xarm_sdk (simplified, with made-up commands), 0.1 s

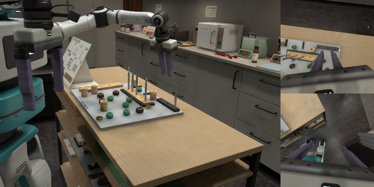R 318 -195 274, 0 0 -100, 0 -100 0, 128. L 571 459 190, 16 20 -97, 81 -59 1, 30. Base. Camera 655 -749 493, -16 93 -32, 98 18 3
right.set_servo_cartesian([317.8, -194.5, 274.0, 180.0, -0.1, 0.0])
right.set_gripper_position(850)
left.set_servo_cartesian([570.9, 459.5, 189.9, 179.5, -14.7, 53.8])
left.set_gripper_position(199)
base.move(0.0, 0.0, 0.0)

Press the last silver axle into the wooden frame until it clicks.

right.set_servo_cartesian([317.5, -194.7, 274.0, 180.0, 0.0, 0.0])
left.set_servo_cartesian([609.5, 436.3, 188.0, 179.7, -18.6, 49.8])
base.move(-0.1, 0.0, 0.0)
